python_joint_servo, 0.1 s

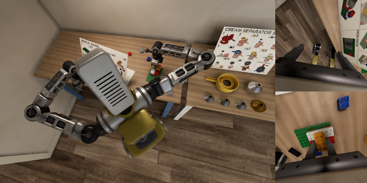R joints 46 111 -44 134 -77 82 -5, 253 -386 79, 0 0 -100, 54 -84 0, 31. L joints 109 37 -87 108 -71 99 -107, 386 120 169, 0 0 -100, 0 -100 0, 110. Torso joints 252. Base. Camera -174 -6 907, 37 -15 -92, -57 -82 -10
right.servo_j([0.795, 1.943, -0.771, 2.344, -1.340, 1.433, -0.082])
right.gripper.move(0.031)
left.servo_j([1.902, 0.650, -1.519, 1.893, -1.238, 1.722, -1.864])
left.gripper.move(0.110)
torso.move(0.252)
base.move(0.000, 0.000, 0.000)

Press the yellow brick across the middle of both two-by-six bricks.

right.servo_j([0.791, 1.940, -0.776, 2.343, -1.347, 1.427, -0.083])
right.gripper.move(0.000)
